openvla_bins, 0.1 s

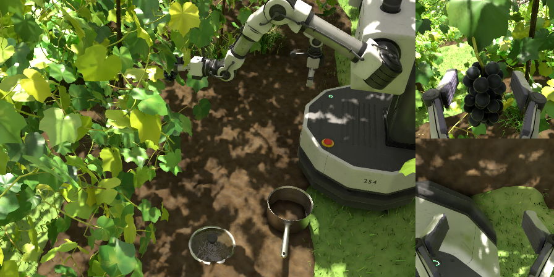R 467 -268 2283, 0 74 67, 26 -65 72, 96. L -142 -276 1836, -97 -13 18, 22 -43 88, 72. Camera 1603, 0 -74 -67

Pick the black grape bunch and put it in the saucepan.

128 128 128 128 128 128 255 128 128 128 128 128 128 96
